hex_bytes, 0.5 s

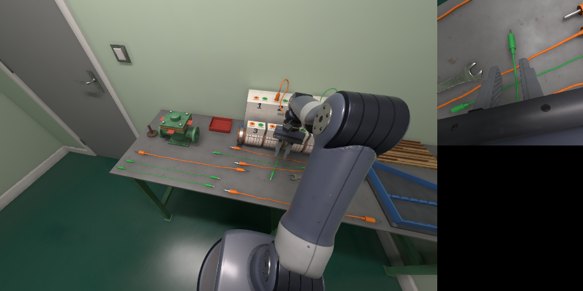R 270 501 393, -17 89 -42, -93 0 37, 26. Base. Head 12 48. Camera 1453, 0 74 67, 100 0 0

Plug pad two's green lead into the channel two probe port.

75786EA587F0894810C3E800800800800800
